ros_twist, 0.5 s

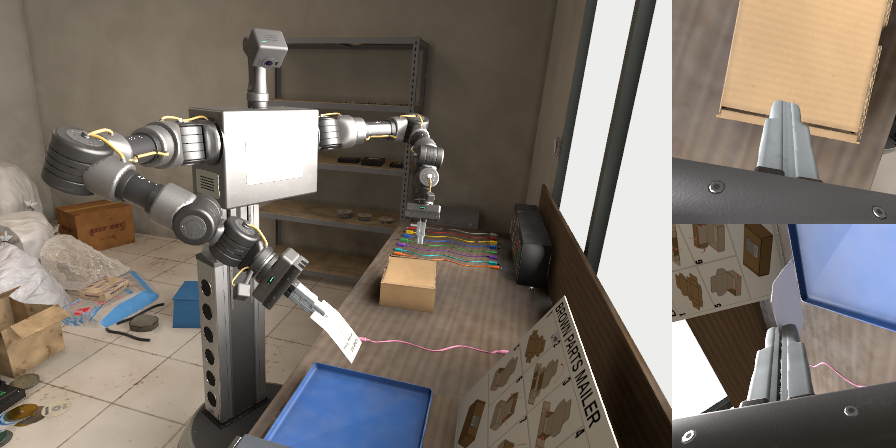R 629 -304 208, 71 41 -57, -51 -25 -82, 0. L 419 367 140, 21 -36 -91, -86 -50 0, 0. Base. Camera 1167 -852 611, -65 70 -29, 73 68 3

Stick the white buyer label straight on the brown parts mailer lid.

right_twist: {linear: {x: -0.070, y: 0.224, z: -0.003}, angular: {x: 0.00, y: 0.00, z: 0.03}}
right_gripper: {position: 0.001}
left_twist: {linear: {x: 0.000, y: 0.000, z: 0.000}, angular: {x: 0.00, y: 0.00, z: 0.00}}
left_gripper: {position: 0.000}
cmd_vel: {linear: {x: 0.000, y: 0.000}, angular: {z: 0.000}}
